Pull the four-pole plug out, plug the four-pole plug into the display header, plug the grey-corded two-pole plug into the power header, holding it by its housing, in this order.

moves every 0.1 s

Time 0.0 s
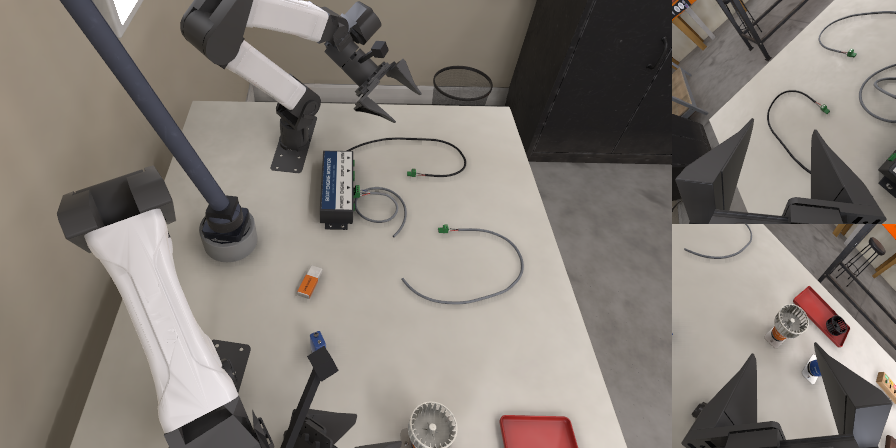C550 R517655298576560527561452437075 L539655463574557464435546440075

L500500500500500500470
L497500496502504500500
L493501491506511500500
L488503484511519500500
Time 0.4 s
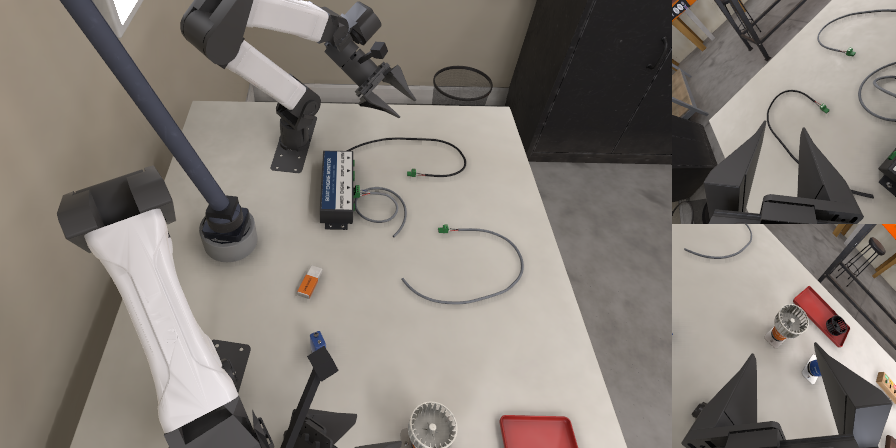C550 R517655298576560527561452437075 L539656463573558464433547442045

L483506479515527501500
L480505475519534501500
L478505473521538502500
L476507472523540503500
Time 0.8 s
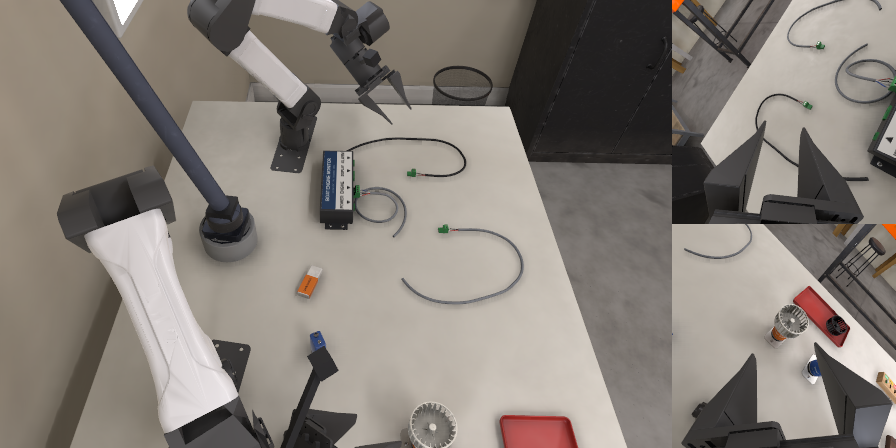C550 R517655298576560527561452437075 L535657457562564454421552466045

L476508472523541503500
L476509473524541504500
L476510475524540504500
L477510477525540504500
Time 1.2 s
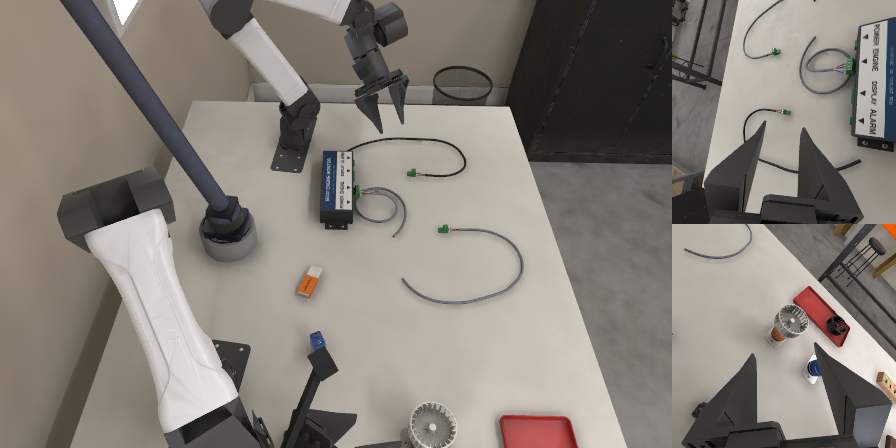C550 R517655298576560527561452437075 L530658448543574447415553505045

L478509478525539504500
L479509480525539504500
L480509481525539504500
L480509482525539503500
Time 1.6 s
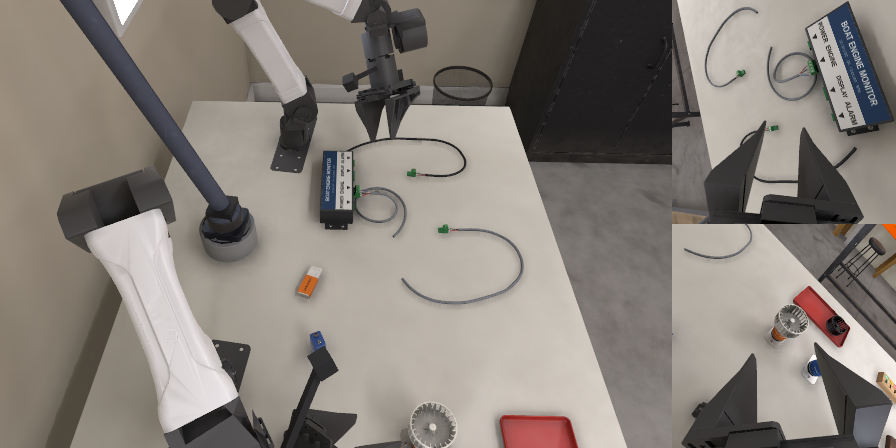C550 R517655298576560527561452437075 L525660440523584450423547544045

L480509482526539503500
L479509483526539503500
L480508483526539503500
L480507484526539502500
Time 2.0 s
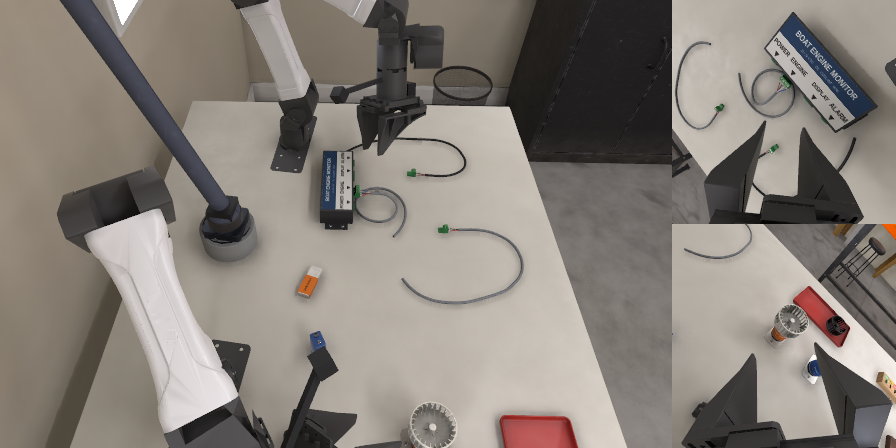C550 R517655298576560527561452437075 L520662433505592462444534576045

L481507484526540502500
L482506485526540502500
L483506485525540502500
L485505485524538502500
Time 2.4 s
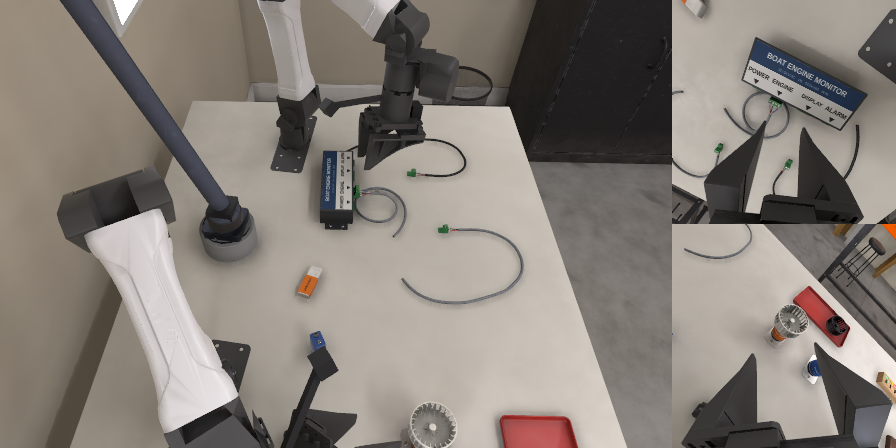C550 R517655298576560527561452437075 L515664426492598481474516595045

L487505486521534501500
L491503488517528500500
L495502491513521499500
L498501495
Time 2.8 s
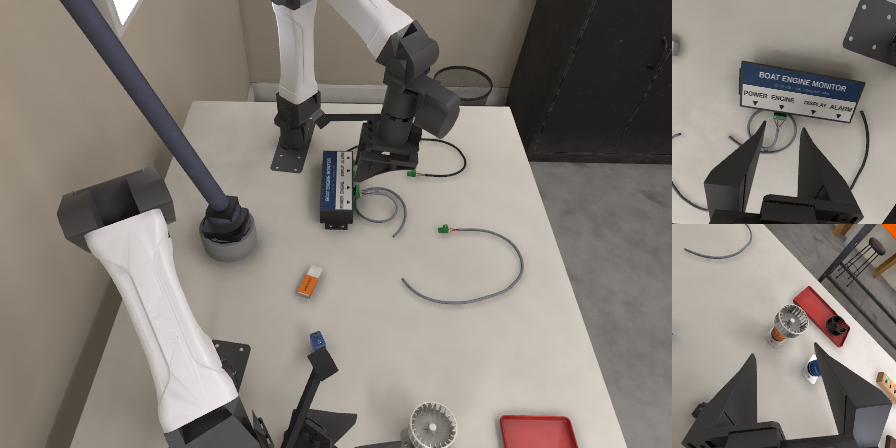C550 R517655298576560527561452437075 L512665421489599497500503600045

L501500498
L503499500
hold
hold
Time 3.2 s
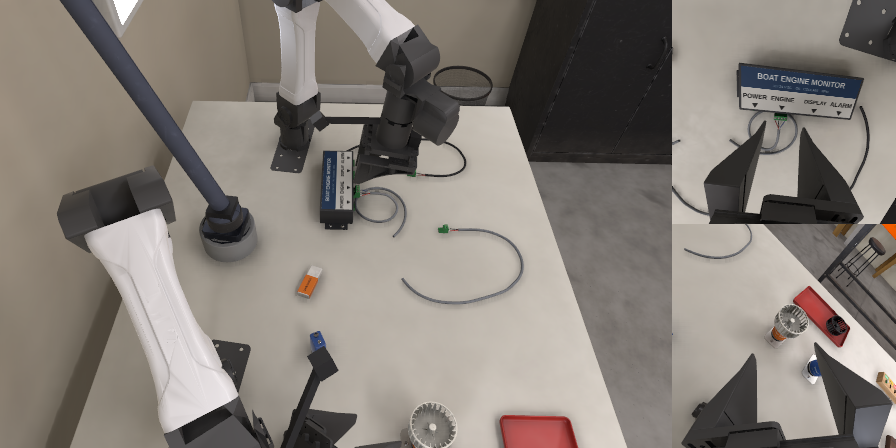C550 R517655298576560527561452437075 L512665420489599500503500600045

hold
hold
L505506497499497500489
L507514493498493500500
L510523491497490501500
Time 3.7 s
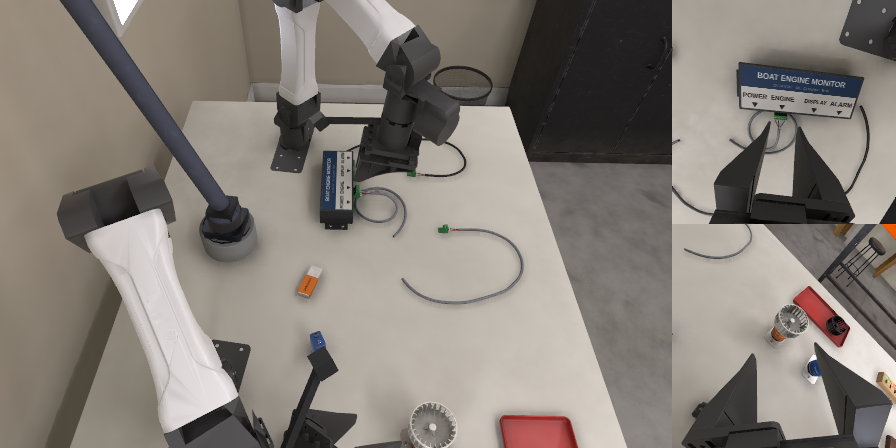C550 R517655298576560527561452437075 L512666420490599500502500600034

L511531489497488501500
L508536492497489502500
L505535494498491503500
L501531495
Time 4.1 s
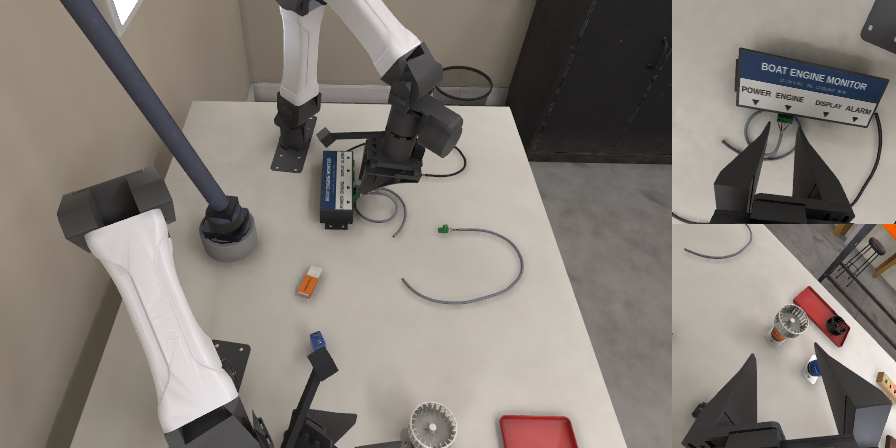C550 R517655298576560527561452437075 L514673419488599499494501600034

L499525497499496502500
L497520499
L496516501500498503500
L496511501
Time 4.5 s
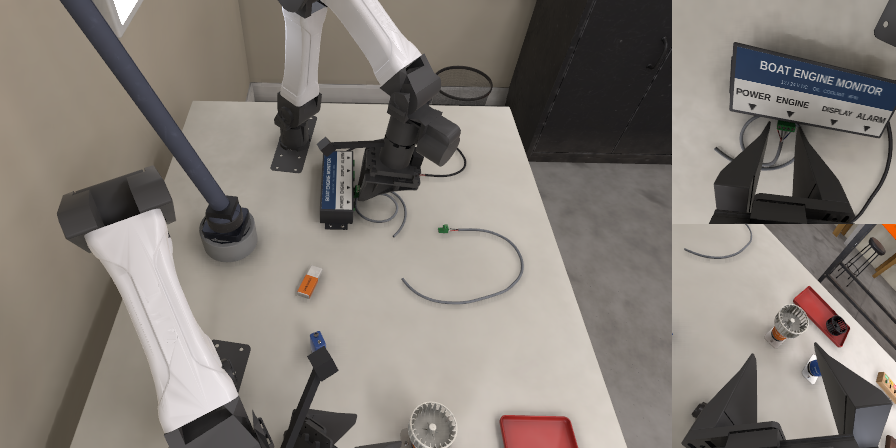C550 R517655298576560527561452437075 L514678419488599498493501600034

L496508501
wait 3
L497504501
hold
hold
L499502501500499501466
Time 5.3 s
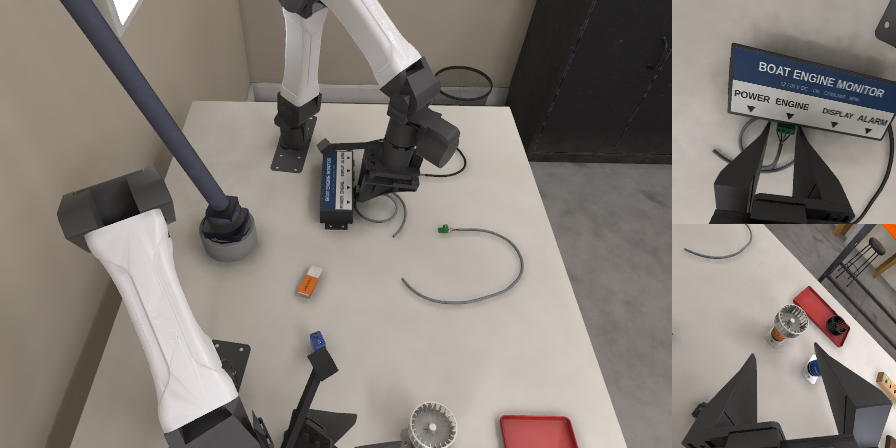C550 R517655298576560527561452437075 L514678419487599498493501600034

L500500500500500500500
hold
L501500500
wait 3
L525500492497499489500
L549499485494497478500
L576495478491496467500
L602489471489494457500
L629481468488492446500
L645475467488491440500
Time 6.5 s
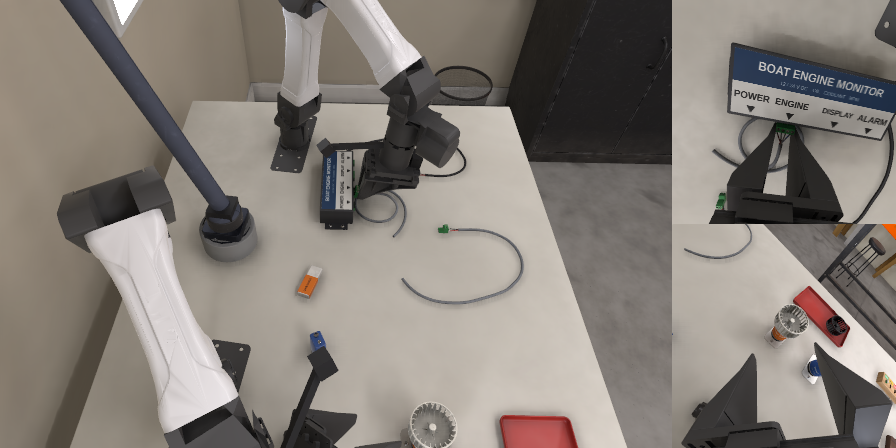C550 R517655298576560527561452437075 L515679419489599498492501600019

L615484475492495454500
L573494485496499473500
L515497498500502498500
L440509519509507529500
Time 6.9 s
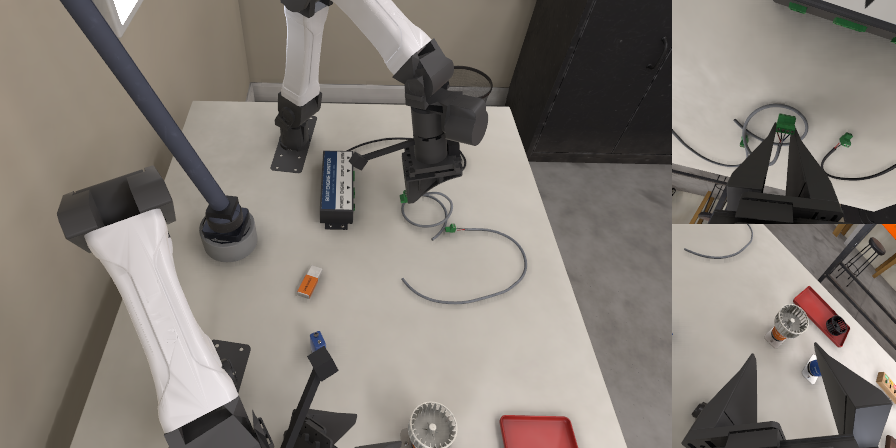C550 R517655298576560527561452437075 L539674413522597490490513599019

L422515528512507536500
hold
L453506517507504522500
hold
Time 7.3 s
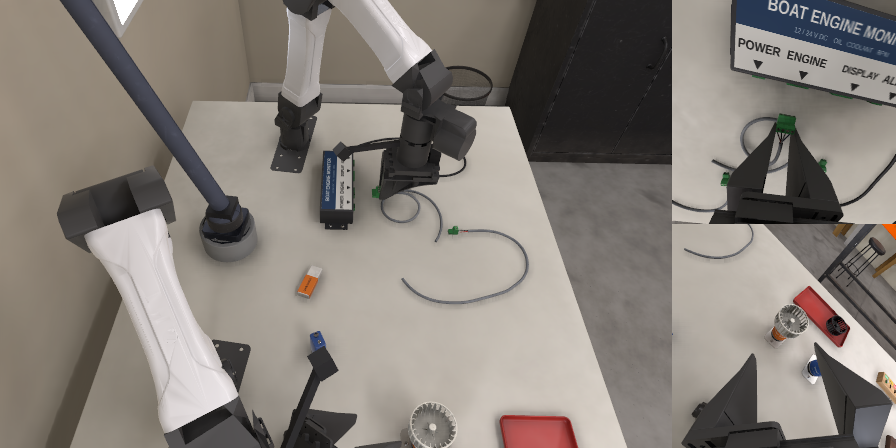C550 R517655298576560527561452437075 L523678419497600498493501600019

hold
hold
hold
L492500510500502504500
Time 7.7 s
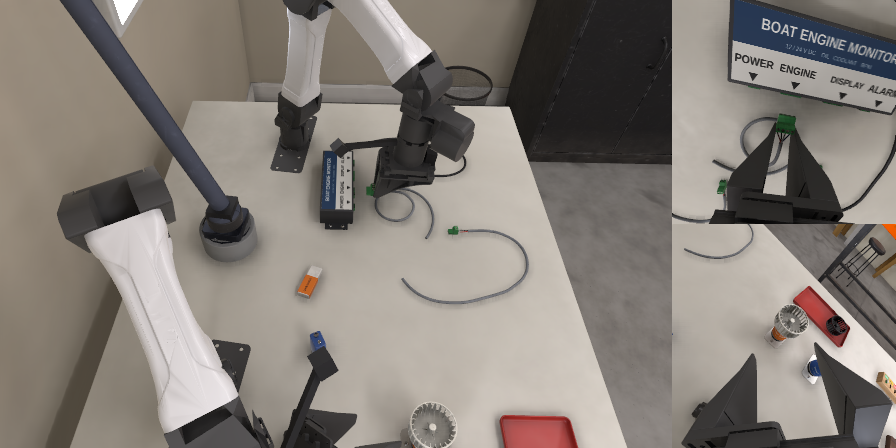C550 R517655298576560527561452437075 L521677419493600499493500600019

L493497518499503504500
L491497530499503506500
L488498538499502508500
L485498538499500508500
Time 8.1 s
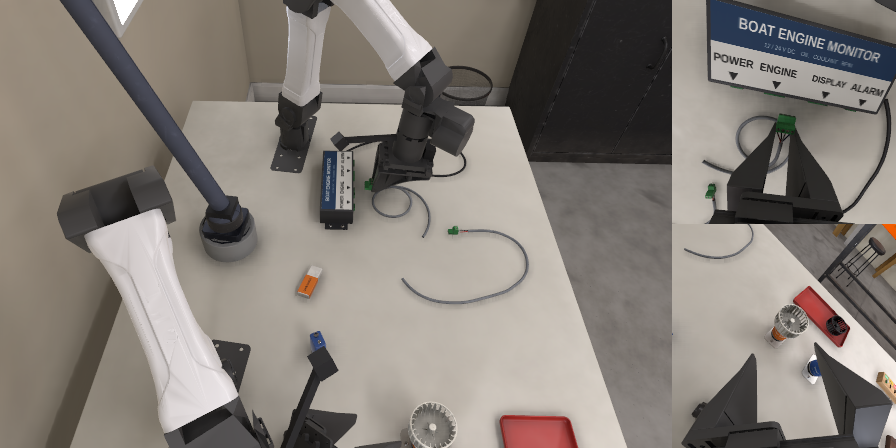C550 R517655298576560527561452437075 L521678426490600499493500600019

L483499532499500507500
L482500522499500506500
L484500513499500504500
hold
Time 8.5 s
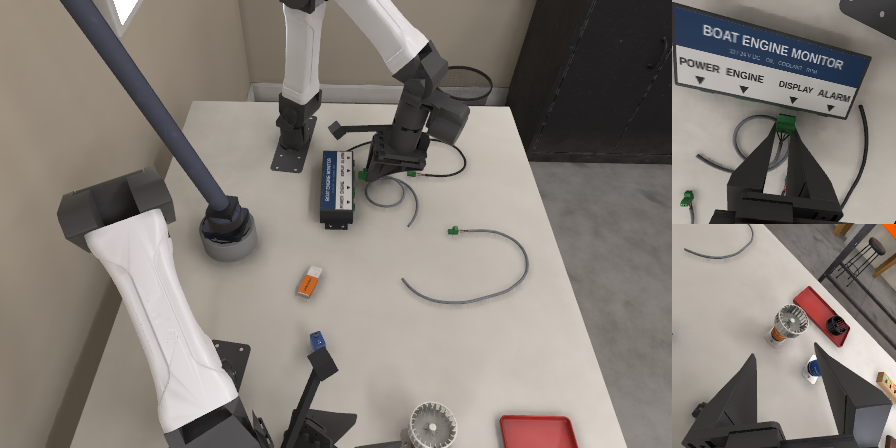C550 R517655298576560527561452437075 L518678432486599500492499600019

hold
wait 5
L493502500500501502500
L491505499502503503500
L490505499
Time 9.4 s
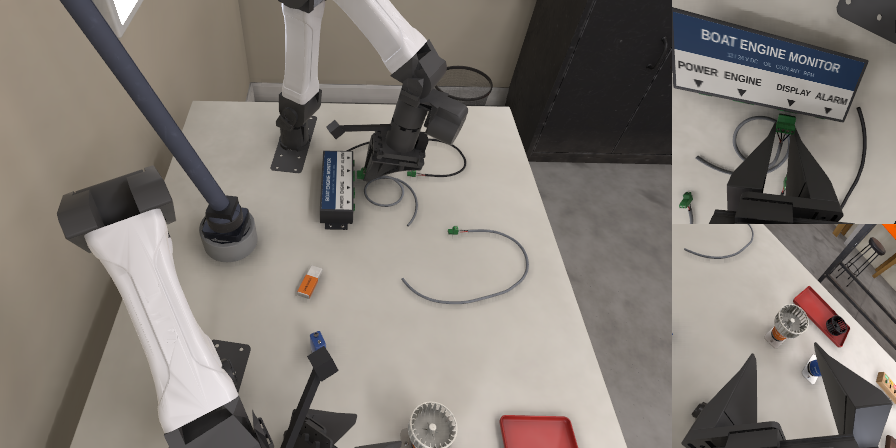C550 R517655298576560527561452437075 L517678432486599500492499600019

hold
L492502500501502502500
L494500501500501501500
L492499502500501501500
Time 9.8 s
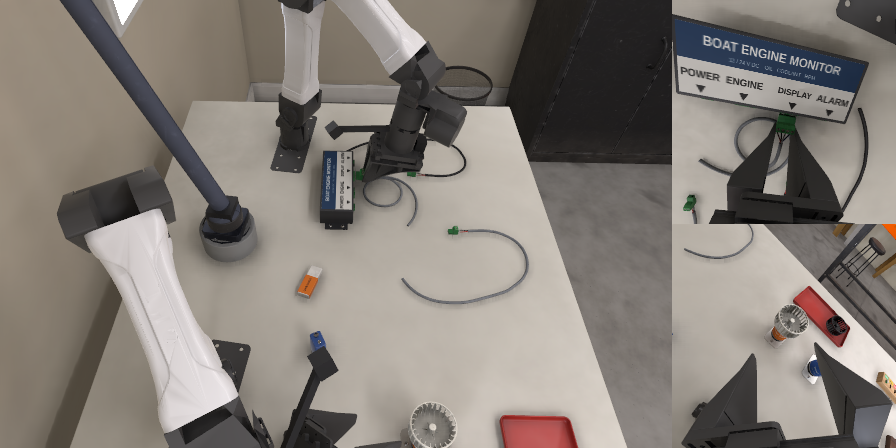C550 R517655298576560527561452437075 L516678431486599500494499600019

L488499503501502503500
L478496506502502508500
L468494509503502512500
L466493510503501514500
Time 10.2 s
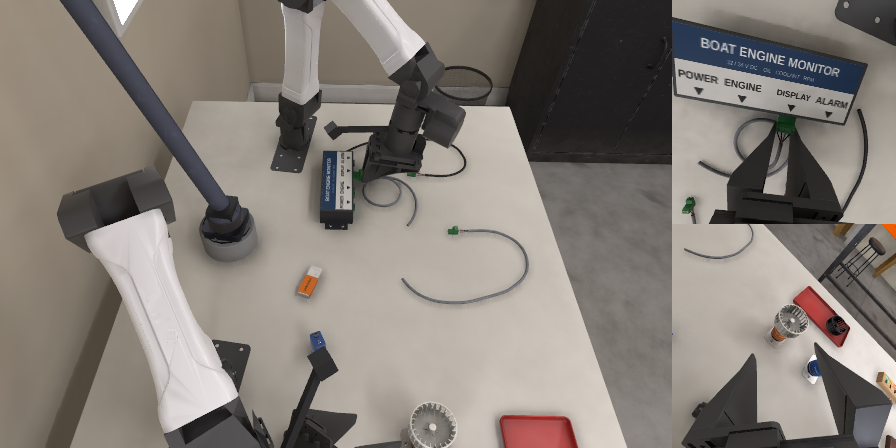C550 R517655298576560527561452437075 L516678431485599500495499600019

L466493510
hold
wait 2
L455490512503499518500
L439485515505496525500
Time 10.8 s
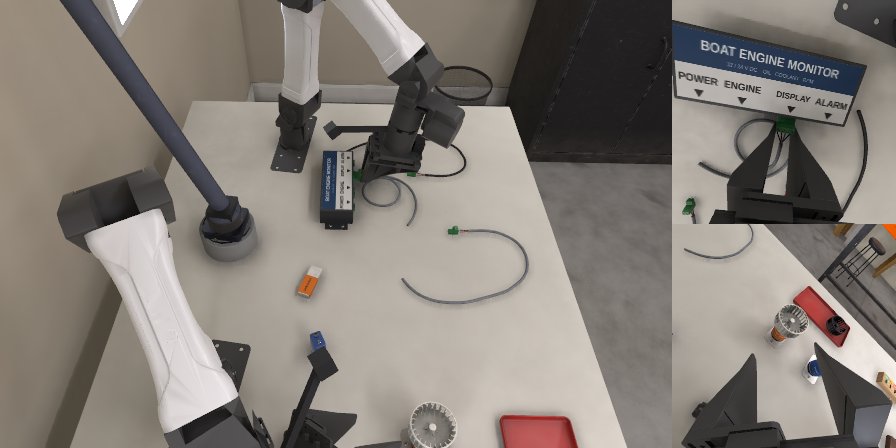C550 R517655298576560527561452437075 L515678431485599500495499600019

L407468524510494541500
L378452532515493557500
L373447534517493561500
L379450532515494559500
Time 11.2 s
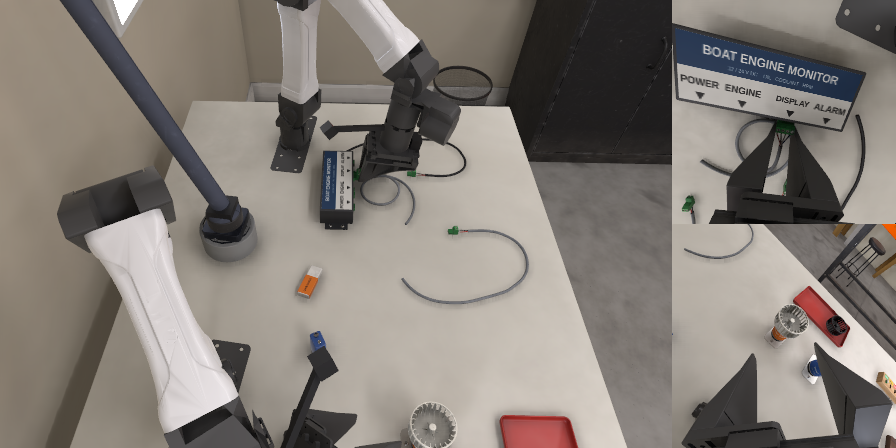C550 R517655298576560527561452437075 L513678432485599500493499600020

L411467523510496543500
L448484512504498524500
L485494502500499506500
L515500494496499492500
L511501495
L503501498498500497500
L500500498498500498500
L499500498498500499500
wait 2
L464487509502500521500
L433472519506499541500
L413458523509498554500
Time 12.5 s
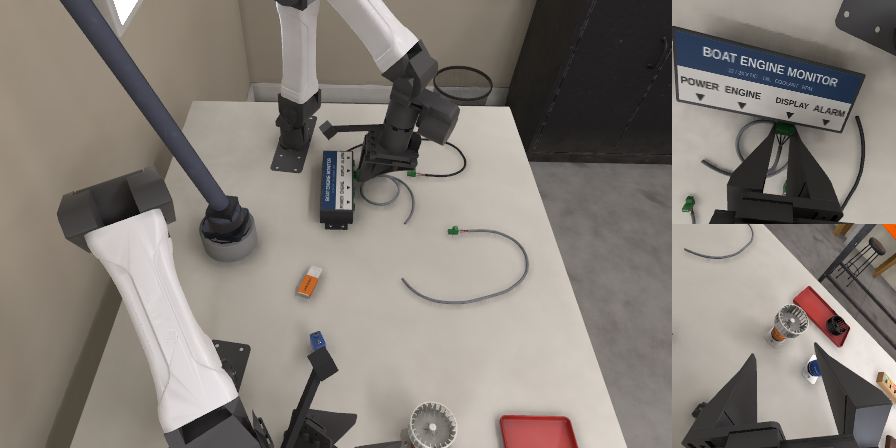C550 R517655298576560527561452437075 L514678432485599499492500600019

L400449525511497561500
L401458529513498548500
L404466531513500535500
L402459529513498543500
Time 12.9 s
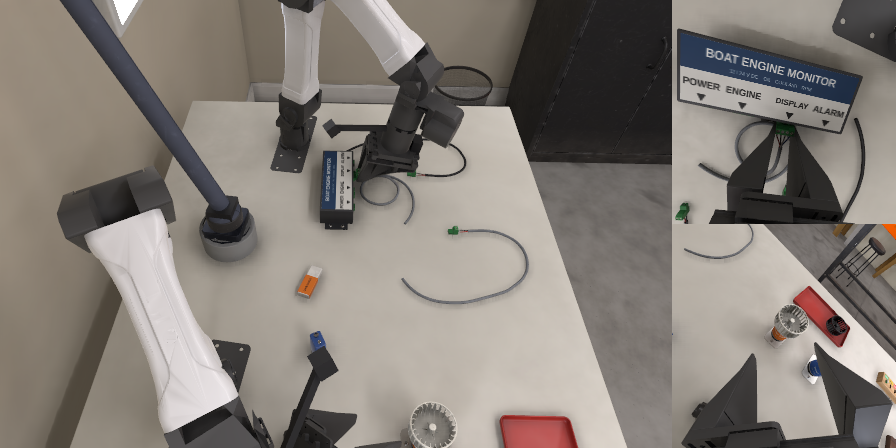C550 R517655298576560527561452437075 L512678432480598499492500600019

L401452527512497552500
L406461529513498546500
L409469532514499538500
L409466529513499541500
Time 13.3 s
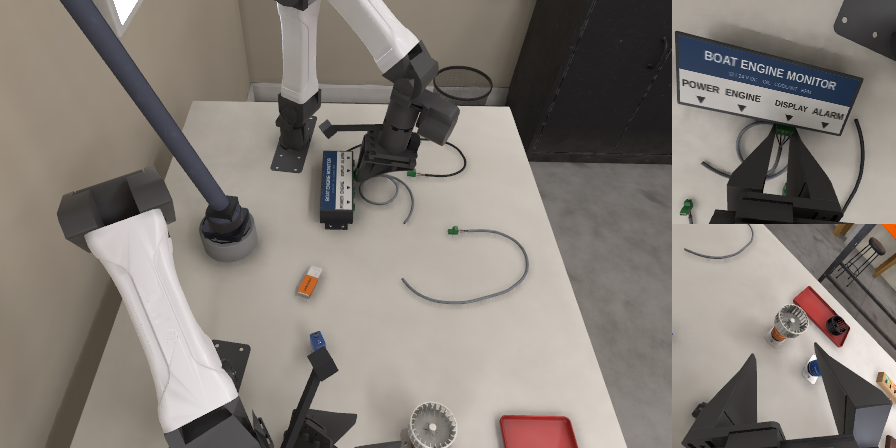C550 R517655298576560527561452437075 L512678432483599498492500600019

L413463525511499545500
L434475519509500533500
L459489513506500518500
L489496503502500503500
L514500496500500491500
L511500496500500492500
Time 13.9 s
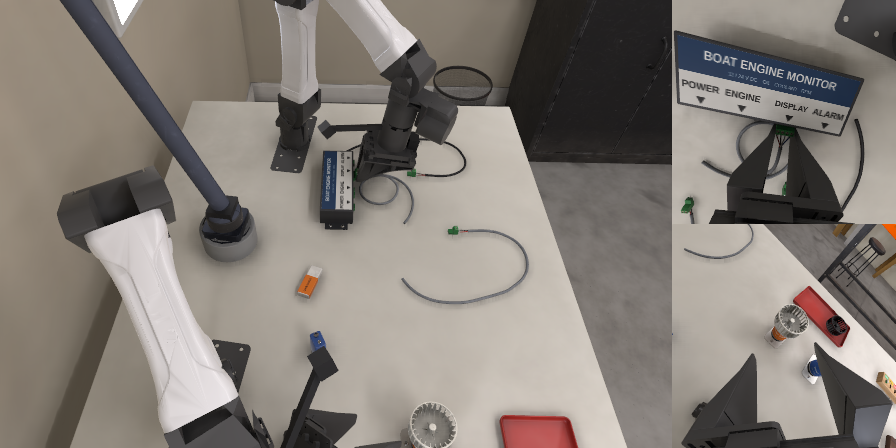C550 R517655298576560527561452437075 L513678431486599498492501600019

L503500499501501496500
L500500499
hold
hold
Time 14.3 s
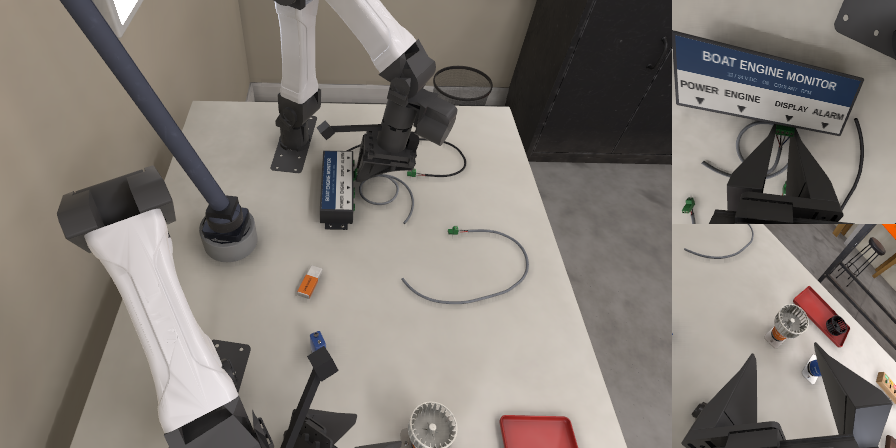C550 R517655298576560527561452437075 L513678431487599499492500600019

L499499500500500499518
L500499500499500500500
hold
L500497500499499500500
L500491502500499500500
L500484503501498500500
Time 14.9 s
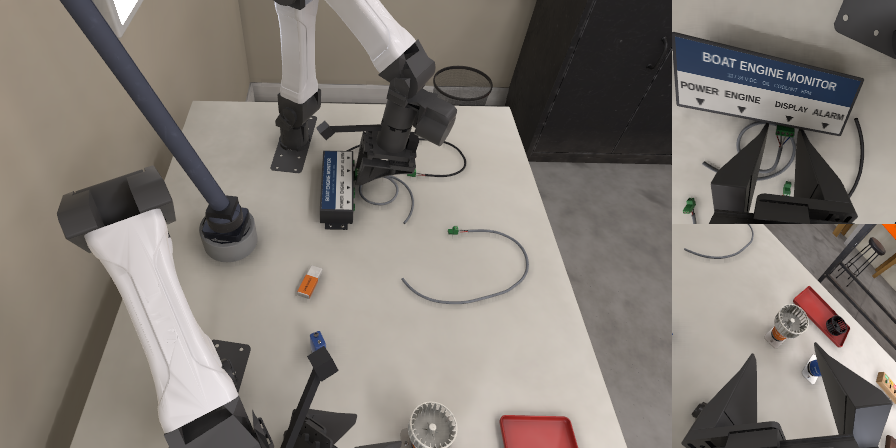C550 R517655298576560527561452437075 L513678432487599499492500600037

L504476502501498499500
L511470498501497496500
L525473488501497492500
L537481478501496489500
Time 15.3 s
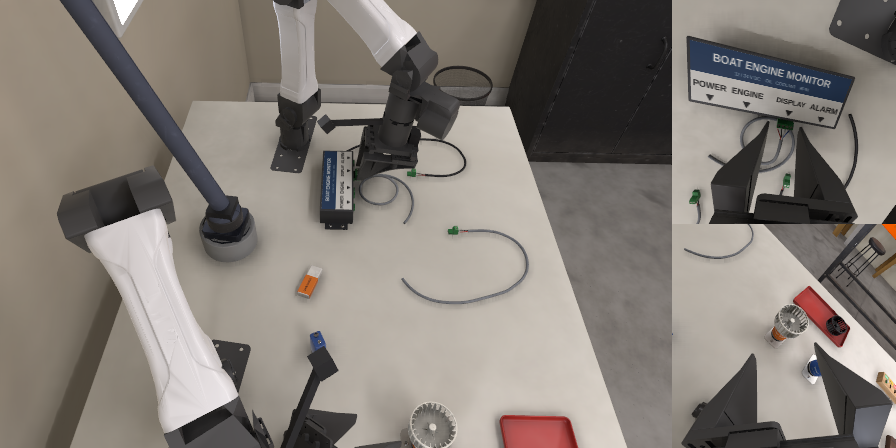C550 R517655298576560527561452437075 L515674431488599499491500600037

L551490467501495484500
L561499458500494481500
L565505454501494480500
L568505453500494479500
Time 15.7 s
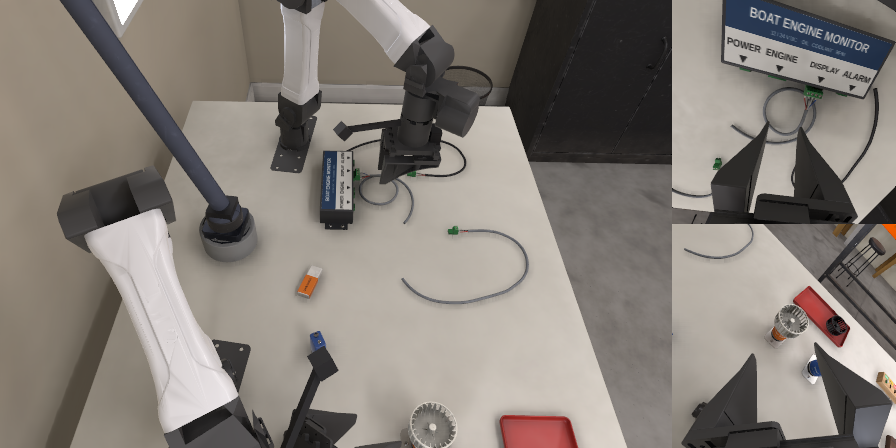C550 R517655298576560527561452437075 L526671423500600499489501599037

L570504454500494478500
L571502456500494478500
L570501457500494478500
L568500459501494479500
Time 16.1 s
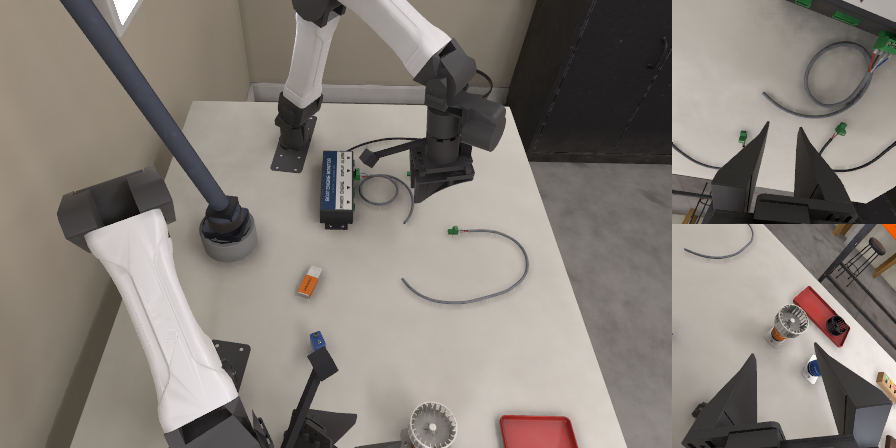C550 R517655298576560527561452437075 L542672412516599499486503599037

L564500461501494480500
L560500465501495482500
L549500471501496485500
L537501479
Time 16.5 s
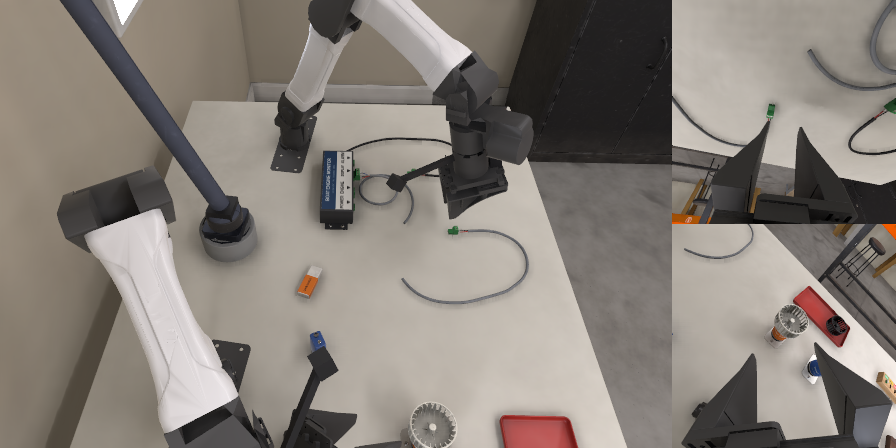C550 R517655298576560527561452437075 L557672402530595500483505598037

hold
L514501492
L508501494501499497500
L506501495
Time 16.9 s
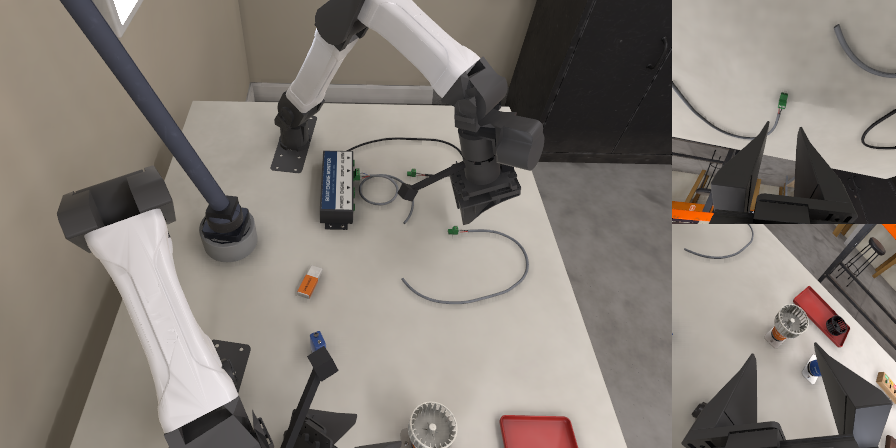C550 R517655298576560527561452437075 L562672400534594501482505598037

hold
hold
hold
L503510496501499499488
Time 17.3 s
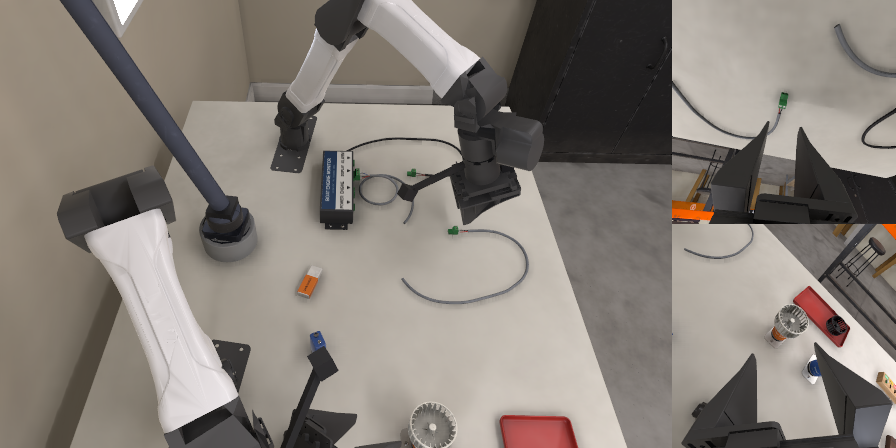C550 R517655298576560527561452437075 L562672400535594501482505598037

L501519495501500499500
L500528493
L498535492
L495539495502501500500
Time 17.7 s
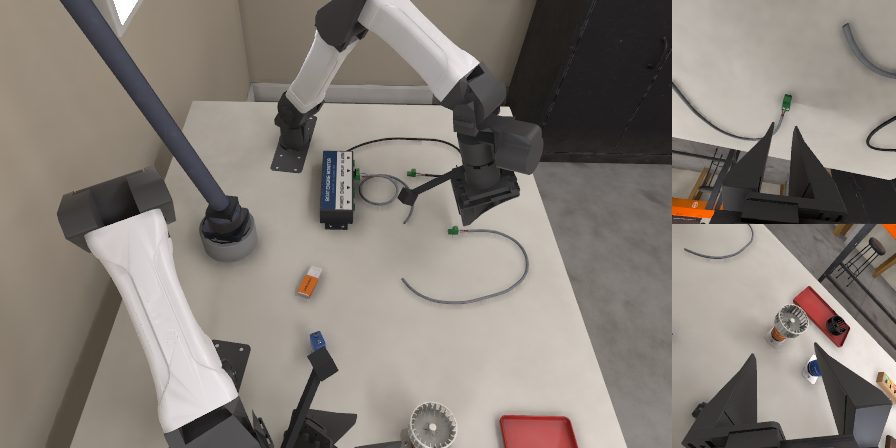C550 R517655298576560527561452437075 L562674399536593501483506598025

L494537498503500501500
L495530500503500501500
L497522501
L498515501502499500500
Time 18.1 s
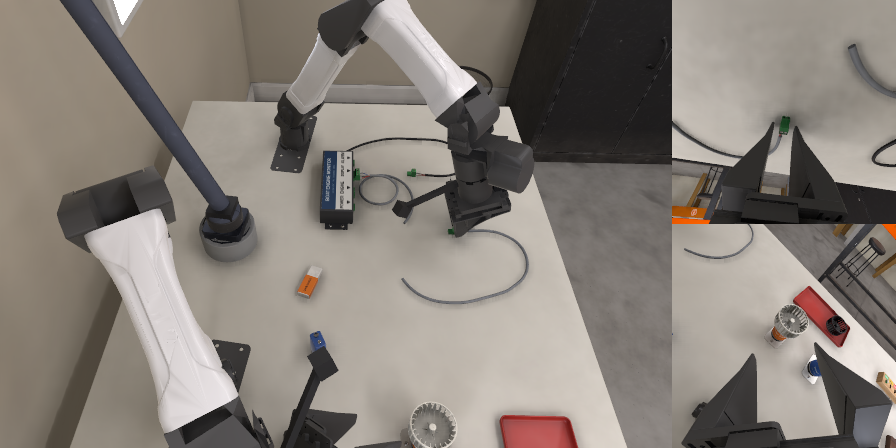C550 R517655298576560527561452437075 L560681398534594502484504599025

hold
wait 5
L498512502502499501475
hold
hold
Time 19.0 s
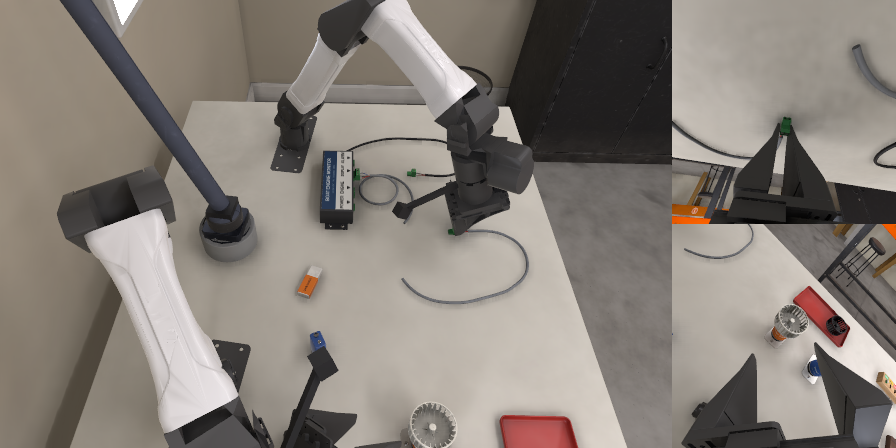C550 R517655298576560527561452437075 L560681398534594502484504599009

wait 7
L492499506
L487487509
L482478512502499501500
L476471514
L467467515501500499500
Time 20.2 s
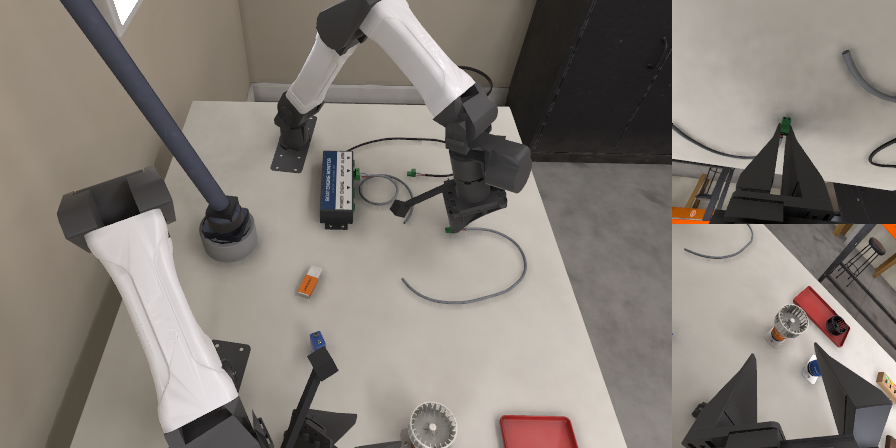C550 R517655298576560527561452437075 L558680399533594502484503599009

L461469514499501497500
L452480514498502496500
L443492516498503497500
L437501517498503498500
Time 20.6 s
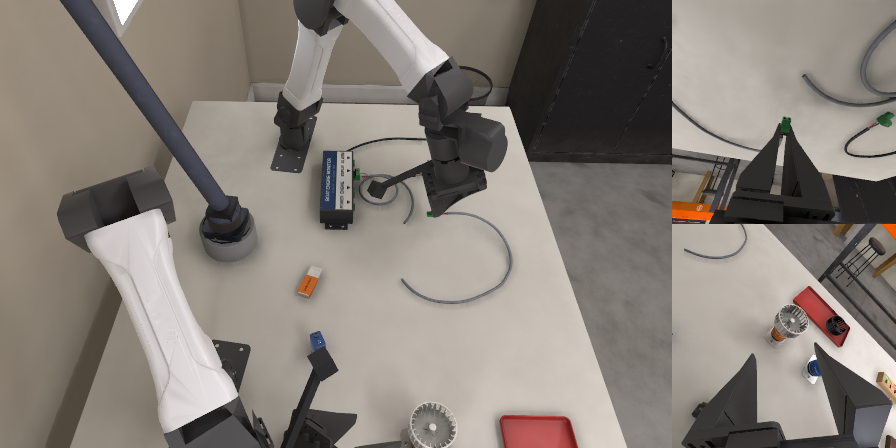C550 R517655298576560527561452437075 L547673403535594500486505599009

L436505516498503498500
L438506514498501498500
L443506512498499498500
L453506508498498498500
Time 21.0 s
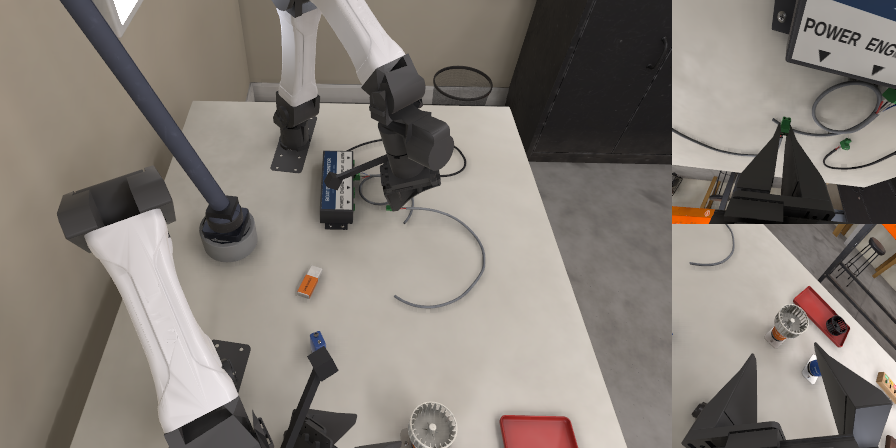C550 R517655298576560527561452437075 L528675407533594499491504600009

L463506505498497499500
L476505502498498498500
hold
L494501500499499498500
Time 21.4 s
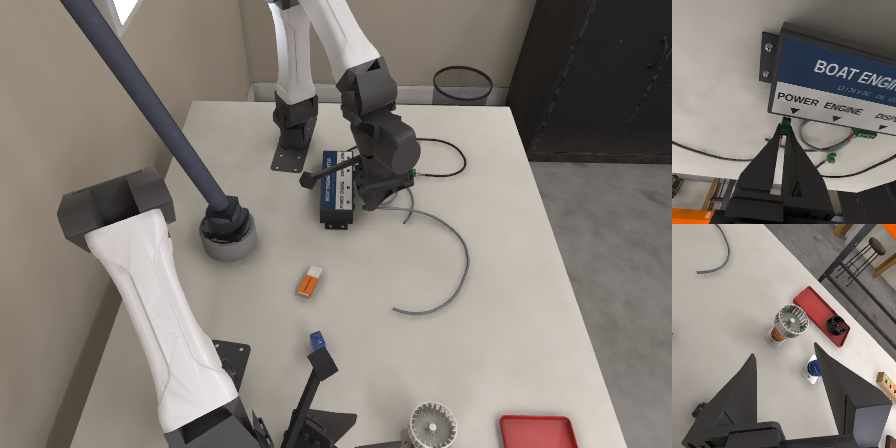C550 R517655298576560527561452437075 L518676408532595499492504600009

L499499500
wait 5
L498497501499500498500
L495497502499501499500
hold
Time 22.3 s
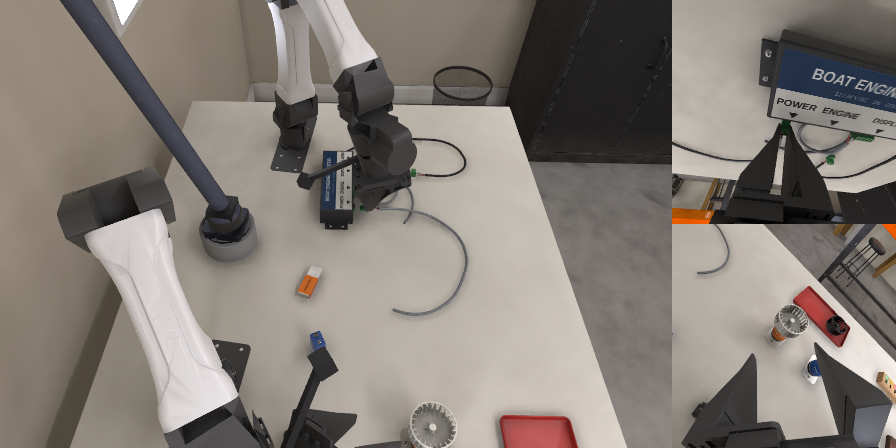C550 R517655298576560527561452437075 L517676408532595498492505600009

L495497503499501499500
L493498503499502499500
L490499503500503500500
L489500504
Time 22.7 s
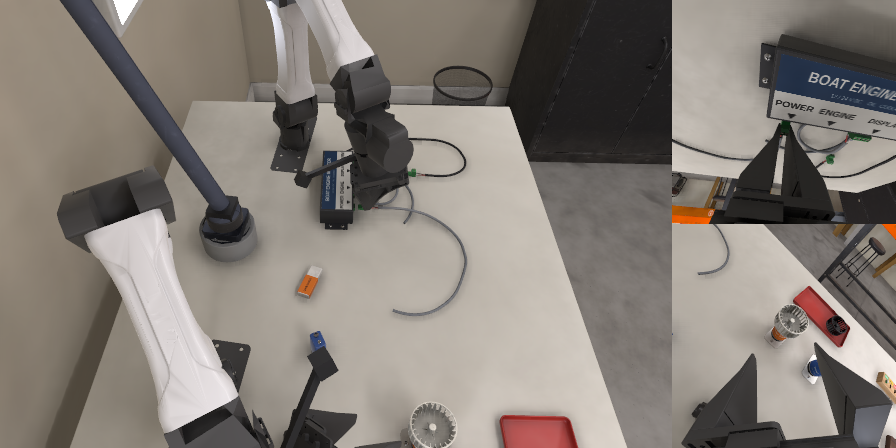C550 R517655298576560527561452437075 L516676408533594497493505600009

L488500504500503501500
L483502507501503504500
L478504510503503507500
L478504510503503508500
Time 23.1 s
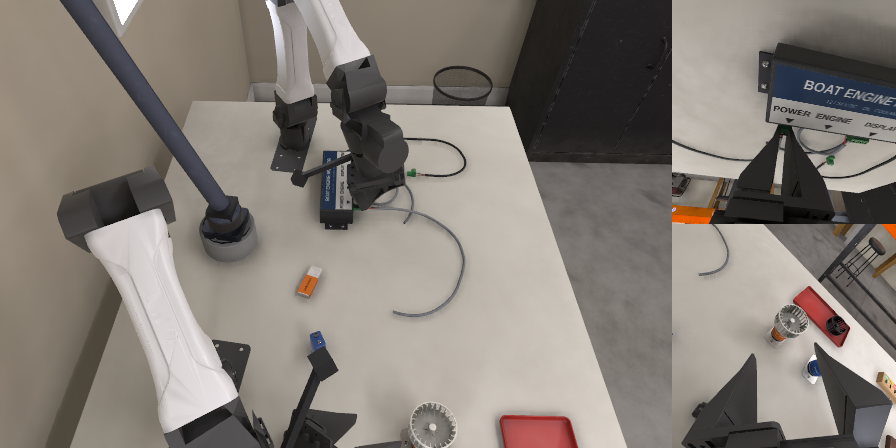C550 R517655298576560527561452437075 L515676408533594496495506600009

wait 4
L470505515504503515500
L455506521505505523500
L428506529508505535500
L404504536511506545500
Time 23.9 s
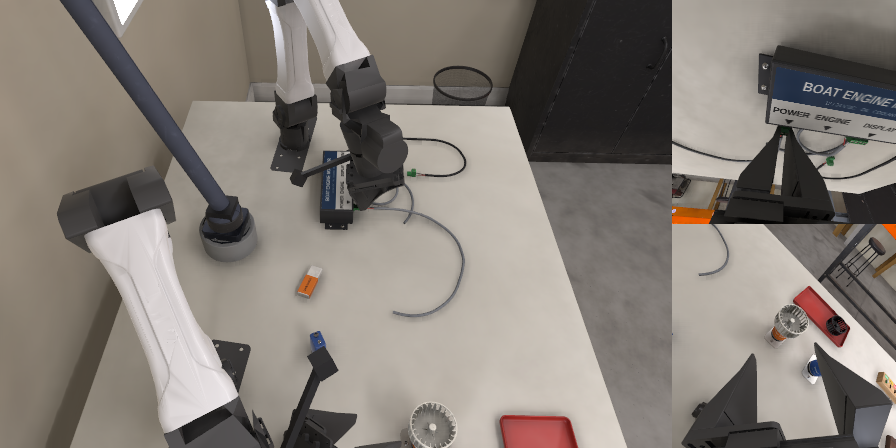C550 R517655298576560527561452437075 L514676408531595496496505600009

L399504538512506547500
L404504537512506544500
L429504528509505532500
L460504517505503518500
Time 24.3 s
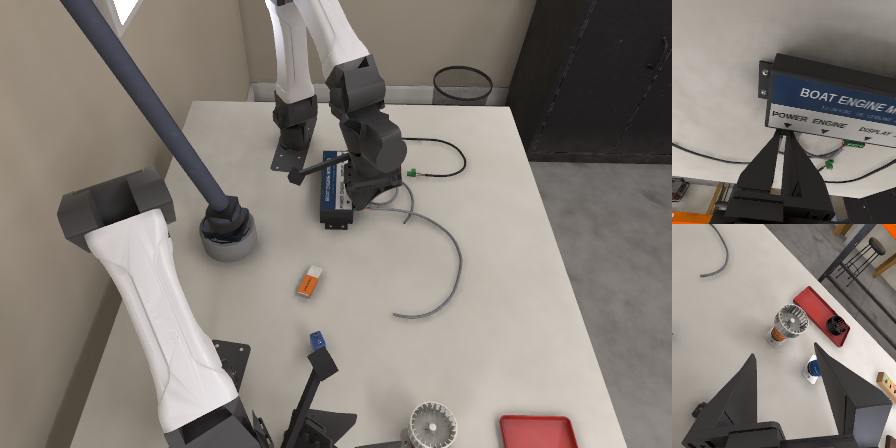C550 R517655298576560527561452437075 L511676408528596495496506600009

L487500507501500505500
L507496499498498495500
L505497499499498496500
L498499501499500499500
L495499502500500501500
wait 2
L497499501500500501528
L501498499499500500500
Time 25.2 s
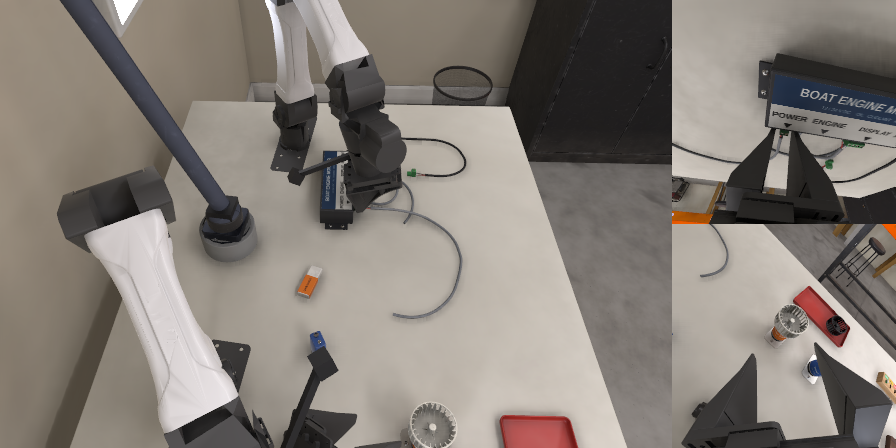C550 R517655298576560527561452437075 L513676408530595496495506600032

L502498499499500499500
L501496499
L500490500499501500500
L498482501499502501500
L497472502499504502500
L497461501497506503500
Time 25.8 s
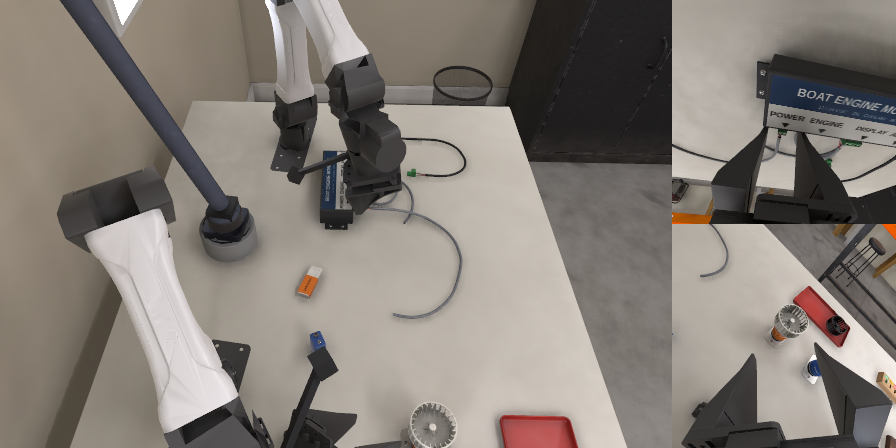C550 R517655298576560527561452437075 L513675409529596496495505600037

L496451498490509505500
L495445497484511507500
L494443498479511509500
L493444498476511510500
